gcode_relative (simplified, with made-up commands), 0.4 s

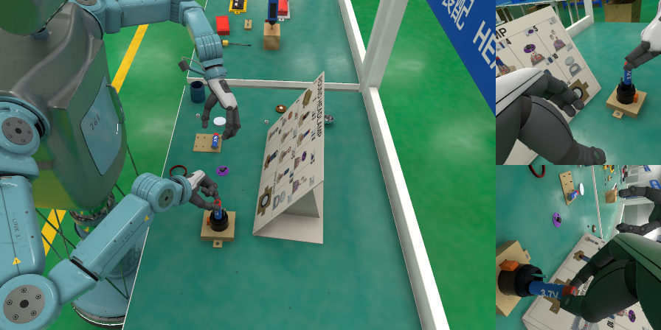R 443 -167 136, 60 -1 -80, 1 100 0, 4, tips 16 33 124, 16 59 125, 7 45 63. L 425 48 182, -27 -40 -88, -82 57 0, 58, tips 15 -10 125, 21 -83 126, 4 -84 126. Base. Camera 533 -727 904, -1 67 -75, 100 4 1

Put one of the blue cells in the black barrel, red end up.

T1 G91 G1 X-1.3 Y-0.4 Z-4.4 A0.0 B0.0 C0.0 S0.0
T2 G91 G1 X0.0 Y0.0 Z0.0 A0.0 B0.0 C0.0 S58.0
